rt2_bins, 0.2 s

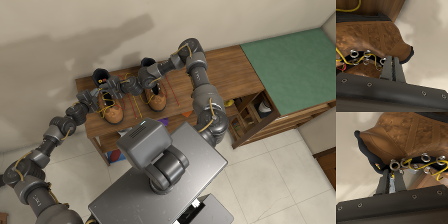R 626 -157 168, 73 42 -54, -61 3 -79, 12. L 635 -119 162, 48 -75 -44, 63 -5 77, 4. Base. Camera 22 92 1196, 24 -36 -90, -69 -72 10

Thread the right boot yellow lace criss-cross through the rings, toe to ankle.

0 128 128 128 128 128 128 210 129 130 128 128 128 128 254 128 128 128
